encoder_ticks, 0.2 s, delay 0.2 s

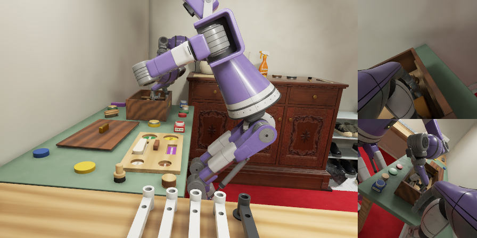R joints 125 94 -92 104 126 -85 -81, 360 -377 932, 0 0 -100, 0 100 0, 26, tips 15 26 124, 24 67 126, 6 67 125, -10 40 66. L joints 96 -6 -98 111 26 -102 118, 348 -185 803, 0 -20 -98, -100 -3 1, 42, tips 15 -2 125, 22 -58 125, 4 -58 125, -10 -40 66. Torso joints 358. Base. Camera 123 1139 1072, 8 -96 -27, -100 -9 4
3467,3114,1003,3236,3487,1083,1129,26,15,26,124,24,67,126,6,67,125,-10,40,66,3137,1985,928,3312,2346,889,3389,42,15,-2,125,22,-58,125,4,-58,125,-10,-40,66,358,0,0,2048

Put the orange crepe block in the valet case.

3466,3114,1002,3236,3487,1083,1129,26,15,26,124,24,67,126,6,67,125,-10,40,65,3136,1985,928,3312,2346,889,3389,51,17,5,125,21,-61,125,4,-61,125,-10,-40,66,358,0,0,2048
